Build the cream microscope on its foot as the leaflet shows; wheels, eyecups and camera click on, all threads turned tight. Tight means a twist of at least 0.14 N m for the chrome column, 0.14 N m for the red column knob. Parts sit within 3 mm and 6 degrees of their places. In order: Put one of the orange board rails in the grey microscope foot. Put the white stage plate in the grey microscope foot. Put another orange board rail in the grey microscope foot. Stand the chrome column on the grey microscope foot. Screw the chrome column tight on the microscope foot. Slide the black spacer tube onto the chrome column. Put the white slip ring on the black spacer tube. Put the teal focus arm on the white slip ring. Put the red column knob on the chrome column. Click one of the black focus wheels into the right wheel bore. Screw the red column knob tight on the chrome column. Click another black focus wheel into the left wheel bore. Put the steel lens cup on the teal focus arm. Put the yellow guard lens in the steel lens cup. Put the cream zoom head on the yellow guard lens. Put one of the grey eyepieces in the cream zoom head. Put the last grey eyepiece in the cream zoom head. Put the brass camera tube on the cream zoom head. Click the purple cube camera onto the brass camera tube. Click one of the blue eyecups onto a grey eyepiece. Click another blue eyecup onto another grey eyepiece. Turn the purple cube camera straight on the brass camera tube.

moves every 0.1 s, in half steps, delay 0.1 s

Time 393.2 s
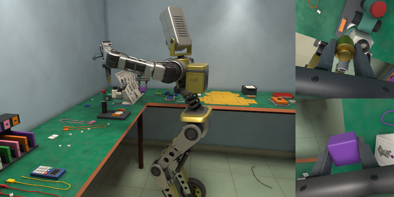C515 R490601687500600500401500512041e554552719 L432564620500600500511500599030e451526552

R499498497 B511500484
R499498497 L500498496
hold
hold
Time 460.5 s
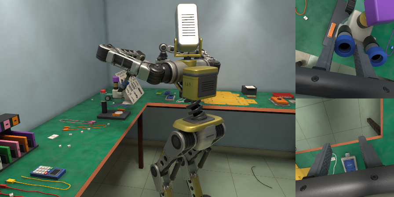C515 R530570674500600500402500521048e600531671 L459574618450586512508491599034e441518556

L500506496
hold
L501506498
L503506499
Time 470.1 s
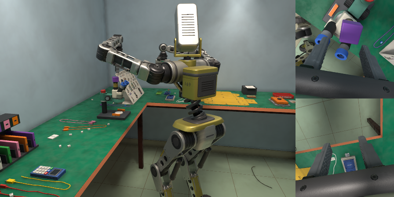C515 R530570674500600500402500521048e600530671 L445556628497600501474499597056e441518557

L494542503
L497546501
L497546501
L500538500
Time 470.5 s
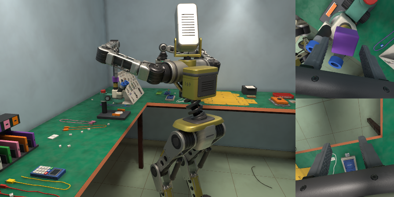C515 R530570674500600500402500521048e600530671 L443565628498600501473499596056e439522557

L500528500
L500516500
hold
L500502500500500500460
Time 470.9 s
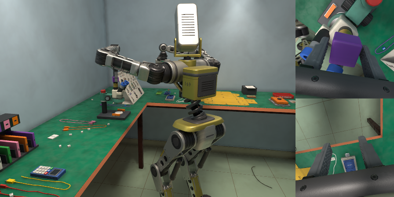C515 R530570674500600500402500521048e600530671 L443570628497600501473498596056e439524557

L500500500500500500460
L500500500500500500460
hold
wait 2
L500500500500510500500
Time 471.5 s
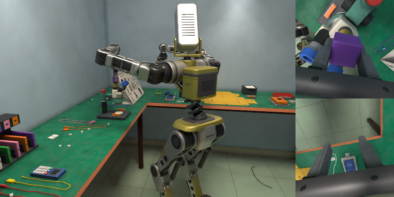C515 R530570674500600500402500521048e600530671 L443570628497600501473498596041e439524556

L502500501500524500500
L502500501500542500500
L500500500500558500500e500500500
L500500500500556500500
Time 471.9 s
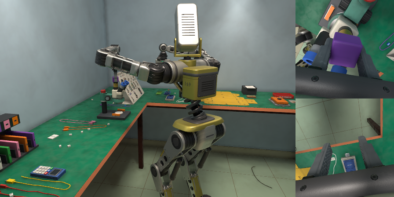C515 R530570674500600500402500521048e600530671 L443570628497600501496499600041e439524556

L500500500500542500500
L500500500500524500500
hold
hold
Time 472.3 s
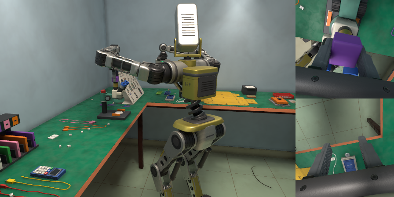C515 R530570674500600500402500521048e600530671 L443570628498600502522499597041e438525556

L502496501
L502492501
hold
L500494500
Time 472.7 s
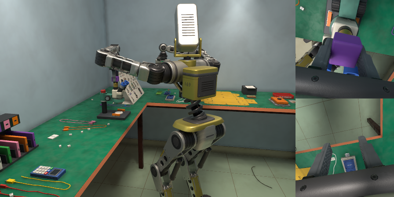C515 R530570674500600500402500521048e600531671 L444570628497600502522499597041e439524556

hold
hold
hold
L500506500
L500510500
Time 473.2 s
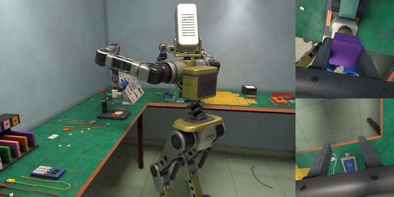C515 R530570674500600500402500521048e600530671 L443569628498600502522499597041e438524556

L500508500
hold
hold
hold
L500502500500500500513
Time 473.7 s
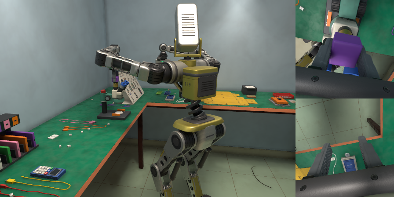C515 R530570674500600500402500521048e600531671 L443570628498600502522499598041e438525556

hold
hold
hold
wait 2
L500496500
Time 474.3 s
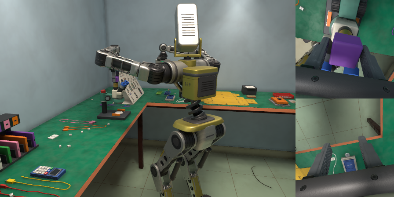C515 R530570674500600500402500521048e600531671 L443571628498600502522499598054e438525556

L502476501
L499448502
L486416504e515464511
L471400506e521456519
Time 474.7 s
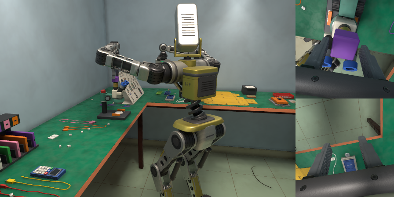C515 R530570674500600500402500521048e600530671 L442560629498600502522499598054e440521557

L460410509
L457434510
L471466506500500500500
L489488503
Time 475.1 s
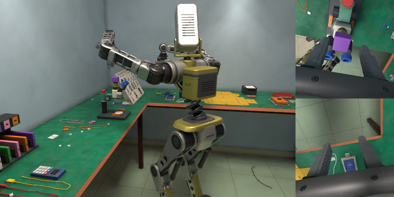C515 R530570674500600500402500521048e600531671 L435546630498600502522499598054e444515562

hold
hold
R465516489493488512460
R427532479486478524460
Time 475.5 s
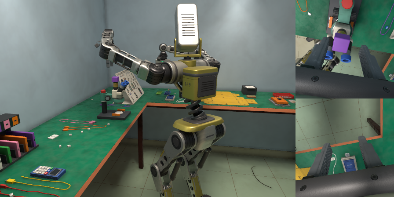C515 R527571673496600498402497517043e600532672 L435545631498600502522499597054e444515562

R398546469483470534460
R382550464483466541488e458550501
R377552461484464544500
R376550463486464548500
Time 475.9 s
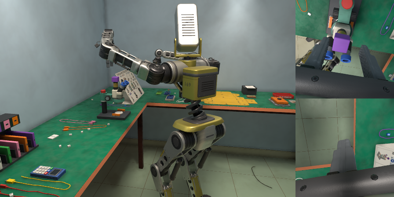C515 R504582666472594482404471496000e590542672 L434545631498600502522499597054e444515562

R376550463490466550500
R376550463492468551500
R376548463492470553500e443572471
R379546465496472555500
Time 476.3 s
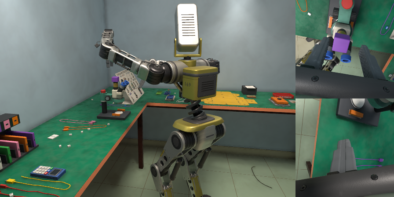C515 R477593658447577465425438478000e577558667 L434545631498600502522499597054e444515562

R388544466498476552500
R401542464499480546500
R423534465502490529500
R447528467
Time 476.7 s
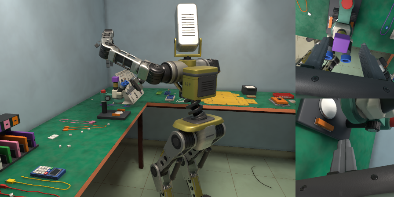C515 R456601650432558456451418470000e564571657 L434545631498600502522499598054e444515562

R461524471501500503500
R469524473
R478518478
R486512485
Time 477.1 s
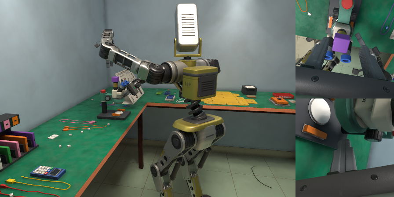C515 R450606644431557456452418469000e557572651 L434545631498600502522499597054e444515562

R493506492
hold
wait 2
R498498499
R499496497
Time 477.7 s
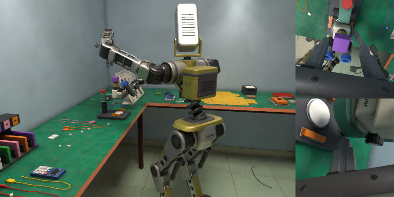C515 R449607643431557456452418469000e557572650 L434545631498600502522499597054e444515562

R500494496
R499496497
R498498496
R499500495
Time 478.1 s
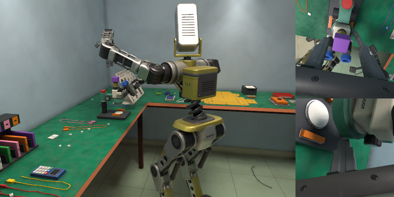C515 R449606643431557456452418469000e557572650 L434545631498600502522499597054e444515562

R499500495
hold
R499500495
hold
hold
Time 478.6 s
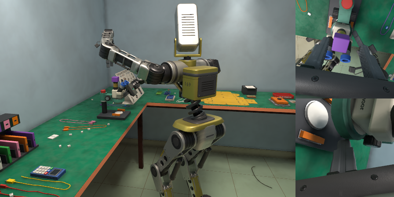C515 R448606642431557456452418469000e557572650 L435545631498600502522499597054e444515562

hold
hold
R499500495
R498500492
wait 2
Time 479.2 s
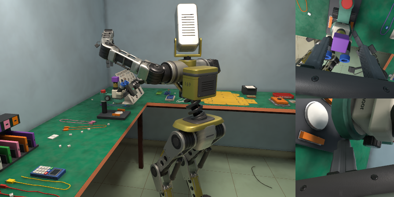C515 R448606642431557456452418469000e557572650 L434545631498600502522499597054e444515562

hold
R501500503
R505496512
R513490521
R520482530
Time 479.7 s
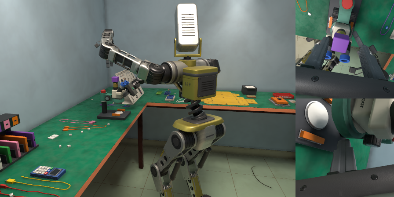C515 R449605644431557456452418469000e558572651 L434545631498600502522499598054e444515562

R534468541e532484532
R546452548e545478542
R554444554e549476542
R554444554
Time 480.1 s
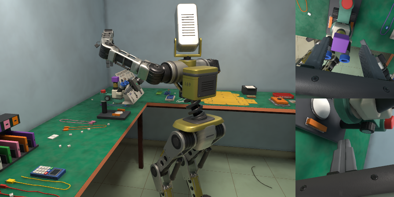C515 R459596654431557456452418469000e566568659 L434545631498600502522499597054e444515562

R547452546
R537462535
R520478521
hold
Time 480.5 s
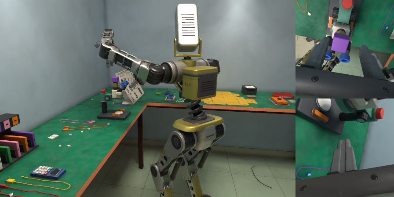C515 R467588661431557456452418469000e573565664 L435545631498600502522499597054e444515562

hold
R500500500
R502496501500500500540
R514480508500500500540
R523462516500500500540
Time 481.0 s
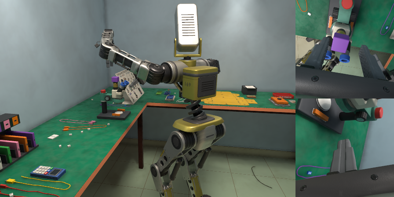C515 R467587662431557456452418469025e574564664 L434545631498600502522499597054e444515562

R528454519500500500540
R526458515500500500540
R516474509
hold
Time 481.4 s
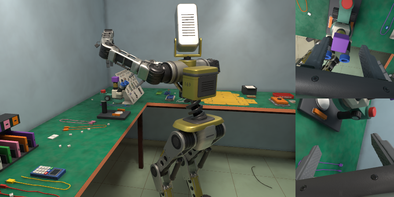C515 R473578665431557456452418470089e578561667 L434545631498600502522499597054e444515562

hold
hold
hold
hold
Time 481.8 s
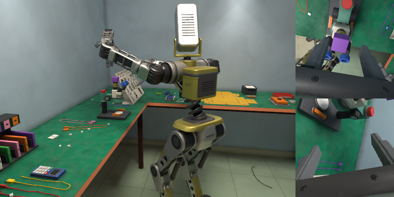C515 R473577665431557456452418470089e578561667 L434545631498600502522499597054e444515562

hold
hold
hold
hold
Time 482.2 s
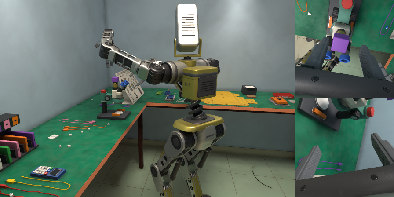C515 R473578665431557456452418470089e578561667 L434545631498600502522499597054e444515562

done
